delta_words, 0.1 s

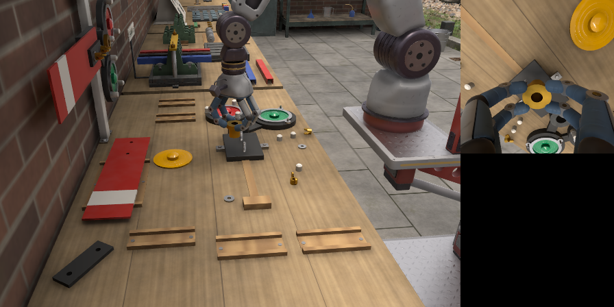R 7 440 983, 1 100 0, -82 1 57, 25, tips 18 -21 131, 18 19 131, -18 19 131, -18 -20 131. Base. Camera 522, 0 47 88, 100 1 0

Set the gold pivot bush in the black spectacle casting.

R right 6 away 53 tipaway 0 close 15t500505497i500489495m500489494r500513494 B500500500
